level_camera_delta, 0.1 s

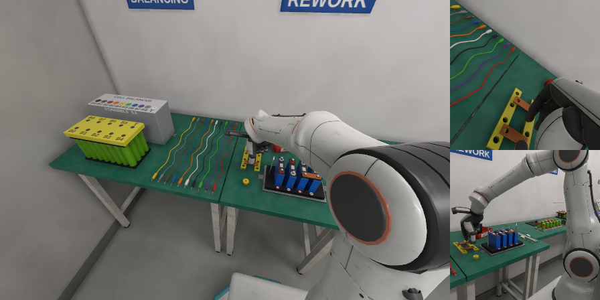R 129 580 585, 0 100 -4, 28 3 96, 23, tips 23 34 155, 24 95 157, 9 62 106, -14 57 94, -30 56 84. Base. Camera 626, 0 67 74, 100 0 0

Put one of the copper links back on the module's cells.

R500522500501500500496t500505500i500499500m500500500r500500500l500501499
